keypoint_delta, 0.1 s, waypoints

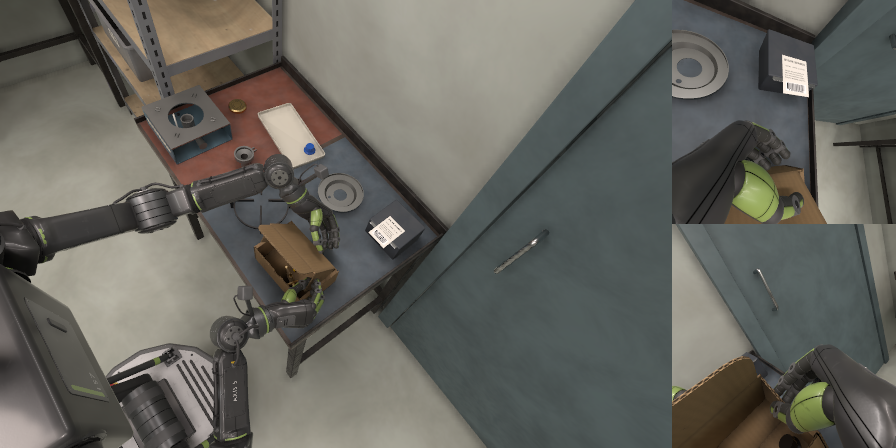R 55 874 320, 36 42 83, 93 -13 -33, 2, tips 15 36 125, 21 55 125, 4 51 124, -13 52 121, -27 51 109. L 91 873 422, 28 45 -85, -59 -61 -52, 44, tips 15 -18 124, 21 -76 126, 4 -76 125, -13 -77 122, -27 -79 109. Base. Camera 997, 11 87 48, 99 -13 0

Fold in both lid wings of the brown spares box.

R500502501495503501503503498t500498500i500503500m500504500r500503500l500503500 L498509496499499499505503505t500500500i500500500m500501500r500500500l500500500 B500500500
